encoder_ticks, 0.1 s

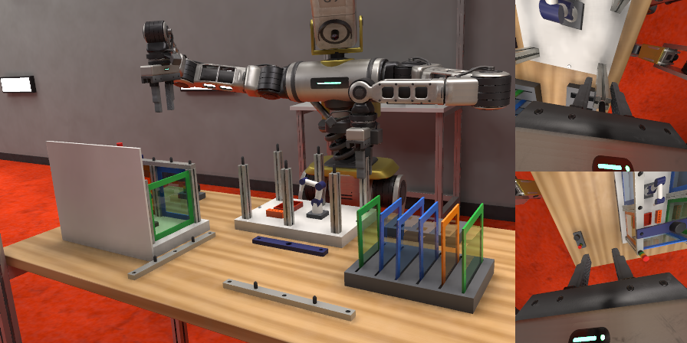R joints 117 74 -88 98 -78 116 -58, 380 -401 315, 0 0 -100, 100 -9 0, 39. L joints 86 52 -87 138 -92 91 -9, 289 159 134, 0 0 -100, -100 8 0, 33. Torso joints 414. Base. Camera 1548 579 477, -84 -49 -24, -49 87 -7
3377,2886,1042,3166,1163,3363,1393,39,3028,2642,1054,3618,1003,3088,1951,33,414,0,0,2048

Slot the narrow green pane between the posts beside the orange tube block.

3377,2887,1042,3166,1163,3363,1393,39,3059,2639,1085,3617,1057,3112,1954,33,415,0,0,2048
